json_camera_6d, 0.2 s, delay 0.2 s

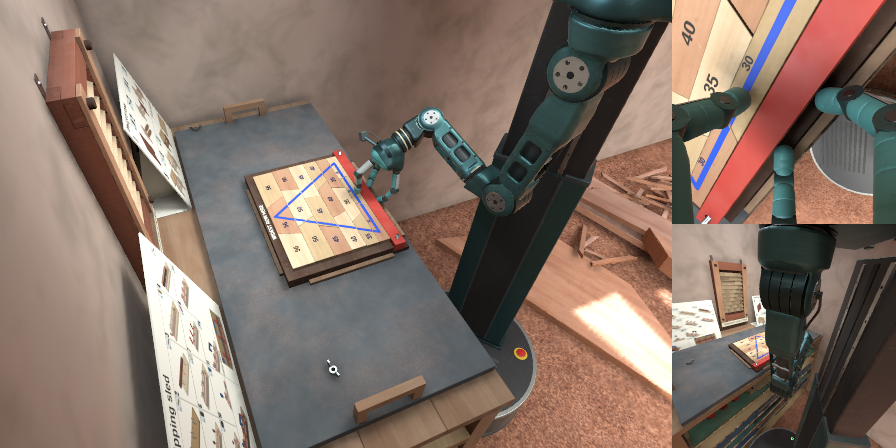R 92 -93 1212, -40 74 54, 83 5 55, 57, tips 0 -38 152, 31 18 153, -32 18 152. Base. Camera 872, 1 -69 -72
{"arm": {"position": [0.092, -0.093, 1.212], "rotation": [-0.384, -0.668, 0.638, 0.833, 0.047, 0.551], "gripper": 0.057, "thumb": [0.000, -0.038, 0.152], "index": [0.031, 0.018, 0.153], "middle": [-0.032, 0.018, 0.152]}, "base": [0.000, 0.000, 0.000]}

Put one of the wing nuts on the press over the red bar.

{"arm": {"position": [0.097, -0.117, 1.189], "rotation": [-0.381, -0.670, 0.637, 0.903, -0.124, 0.411], "gripper": 0.058, "thumb": [0.000, -0.038, 0.152], "index": [0.032, 0.019, 0.153], "middle": [-0.032, 0.018, 0.152]}, "base": [0.000, 0.000, 0.000]}
